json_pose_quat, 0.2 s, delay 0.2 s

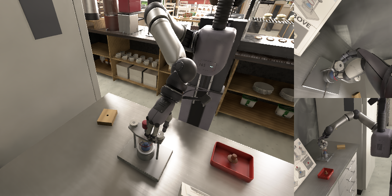R 609 -37 155, 0 0 -100, 96 -29 0, 37, tips 11 14 105, 20 64 105, 6 64 106, -8 34 54. Base. Camera 888 68 510, -71 -38 -59, -48 87 2
{"arm": {"position": [0.609, -0.037, 0.155], "rotation": [0.001, 0.804, 0.595, 0.001], "gripper": 0.037, "thumb": [0.011, 0.014, 0.105], "index": [0.020, 0.064, 0.105], "middle": [0.006, 0.064, 0.106], "ring": [-0.008, 0.034, 0.054]}, "base": [0.000, 0.000, 0.000]}

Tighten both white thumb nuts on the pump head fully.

{"arm": {"position": [0.609, -0.038, 0.171], "rotation": [0.000, 0.801, 0.598, 0.000], "gripper": 0.036, "thumb": [0.012, 0.015, 0.104], "index": [0.020, 0.063, 0.105], "ring": [-0.008, 0.034, 0.055]}}
